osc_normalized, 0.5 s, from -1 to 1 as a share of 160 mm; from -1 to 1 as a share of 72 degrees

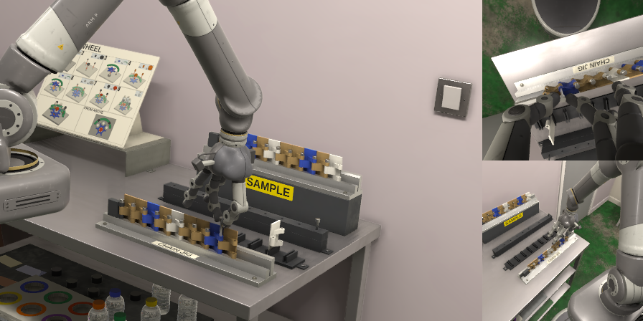R 528 -118 125, 1 9 -100, 8 99 9, 9, tips 0 -17 175, 30 98 175, 0 16 178, -30 102 174. Base. Camera -623 -1369 775, 66 69 -29, 74 -67 8

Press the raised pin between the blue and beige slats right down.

[-0.021, -0.075, 0.123, 0.068, -0.005, -0.007, 0.78, 0.000, -0.017, 0.002, 0.000, 0.106, -0.063, 0.000, 0.018, 0.002, 0.000, 0.091, -0.070, 0.000, 0.000, 0.000]
